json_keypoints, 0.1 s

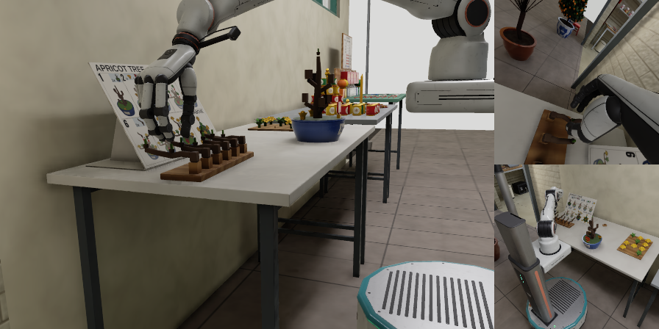R 638 587 847, -4 0 -100, 20 98 -1, 37, tips 22 37 177, 33 96 178, 9 96 178, -14 57 94, -31 56 84. Base. Camera 128 1374 945, 39 -90 -19, -92 -39 -2
{"arm": {"points": [643.3, 587.3, 966.5, 632.6, 559.4, 846.8, 644.0, 615.5, 846.4], "thumb": [21.6, 37.4, 176.7], "index": [33.3, 96.0, 178.3], "middle": [9.0, 95.9, 178.2], "ring": [-14.0, 57.0, 94.1], "little": [-30.6, 55.8, 84.5]}, "base": [0.0, 0.0, 0.000]}

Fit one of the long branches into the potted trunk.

{"arm": {"points": [643.4, 588.5, 961.1, 633.2, 563.7, 841.4, 643.4, 613.4, 841.0], "thumb": [21.6, 42.4, 176.7], "index": [33.3, 90.0, 178.3], "middle": [9.0, 89.9, 178.2], "ring": [-14.0, 57.0, 94.3], "little": [-30.4, 55.8, 84.5]}}
